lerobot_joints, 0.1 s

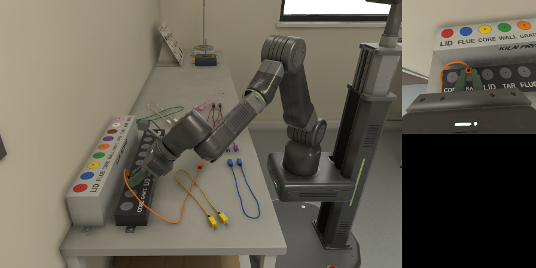R joints -46 44 67 -48 44 74, 671 400 86, 72 0 -70, 0 -100 0, 13. Torso joints 253. Base. Camera 494 1053 567, -1 -89 -46, -100 1 0
{"j1.pos": -45.7, "j2.pos": 44.5, "j3.pos": 66.8, "j4.pos": -47.6, "j5.pos": 44.0, "j6.pos": 74.2, "grip.pos": 12, "t1.pos": 253.1, "forward.pos": 0.0, "left.pos": 0.0, "turn_left.pos": 0.0}

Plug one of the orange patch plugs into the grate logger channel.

{"j1.pos": -45.7, "j2.pos": 44.6, "j3.pos": 67.0, "j4.pos": -47.8, "j5.pos": 43.7, "j6.pos": 74.5, "grip.pos": 0, "t1.pos": 253.1, "forward.pos": -0.2, "left.pos": 0.0, "turn_left.pos": 0.0}
